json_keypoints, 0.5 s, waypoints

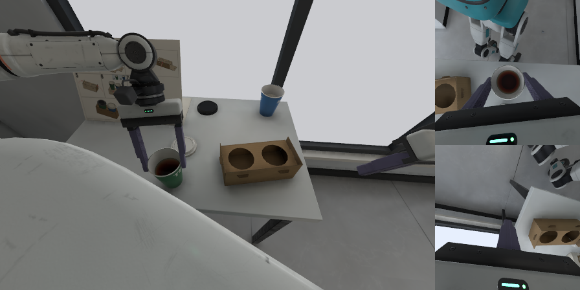R 500 -189 110, 14 24 -96, -54 83 13, 0. L 259 272 102, -34 -25 -91, -59 80 0, 87. Base. Head 30 52. Camera 135 38 470, 54 31 -79, 50 -87 0
{"right": {"points": [482.7, -217.6, 225.6, 505.1, -197.3, 109.0, 494.3, -180.6, 111.6]}, "left": {"points": [299.5, 301.7, 210.6, 227.1, 315.0, 101.8, 290.6, 229.3, 101.4]}, "base": [0.0, 0.0, 0.000], "head": [0.524, 0.905]}

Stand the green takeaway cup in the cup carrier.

{"right": {"points": [482.8, -217.6, 225.5, 505.1, -197.3, 108.9, 494.4, -180.6, 111.5]}, "left": {"points": [299.8, 301.1, 238.9, 228.7, 312.7, 130.1, 289.8, 230.3, 129.8]}, "base": [-0.2, 0.0, 0.000], "head": [0.522, 0.904]}
